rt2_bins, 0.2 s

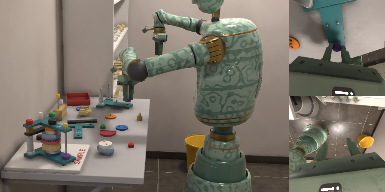R 413 -355 1047, 0 1 -100, 48 -88 -1, 60. L 464 95 900, -1 0 -100, -44 -90 0, 28. Base. Camera -66 2020 1486, 22 -94 -28, -97 -24 3

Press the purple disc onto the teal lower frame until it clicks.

0 128 128 128 128 128 128 116 128 127 121 128 128 128 214 128 128 128
